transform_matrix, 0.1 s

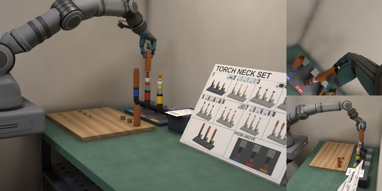R 679 100 272, 0 0 -100, 100 3 0, 12, tips 13 22 104, 12 55 105, 6 38 53. Base. Camera -169 -1265 396, 51 84 -18, 86 -52 1
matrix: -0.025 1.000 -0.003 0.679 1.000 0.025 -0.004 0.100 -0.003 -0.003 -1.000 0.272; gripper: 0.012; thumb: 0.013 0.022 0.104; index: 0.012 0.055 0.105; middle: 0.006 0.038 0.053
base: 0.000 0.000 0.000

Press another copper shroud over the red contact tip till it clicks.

matrix: -0.026 1.000 -0.003 0.678 1.000 0.026 -0.004 0.100 -0.004 -0.003 -1.000 0.273; gripper: 0.000; thumb: 0.014 0.037 0.100; index: 0.015 0.040 0.101; middle: 0.006 0.038 0.052
